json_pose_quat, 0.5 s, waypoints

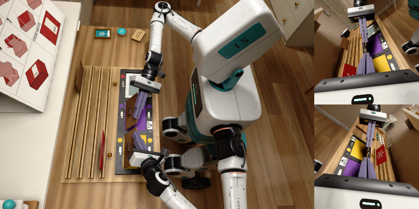R 384 49 107, 27 84 -48, 86 1 50, 2. L 384 142 108, 28 -83 -48, -87 -1 -49, 2. Base. Camera 400 493 1018, -10 -48 -87, -99 3 10
{"right": {"position": [0.384, 0.049, 0.107], "rotation": [0.164, -0.510, -0.692, -0.484], "gripper": 0.002}, "left": {"position": [0.384, 0.142, 0.108], "rotation": [0.164, 0.518, -0.685, 0.484], "gripper": 0.002}, "base": [0.000, 0.000, 0.000]}

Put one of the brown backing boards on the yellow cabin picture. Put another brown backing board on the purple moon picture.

{"right": {"position": [0.388, 0.047, 0.107], "rotation": [0.173, -0.507, -0.689, -0.488], "gripper": 0.026}, "left": {"position": [0.388, 0.145, 0.108], "rotation": [0.170, 0.513, -0.684, 0.489], "gripper": 0.026}}
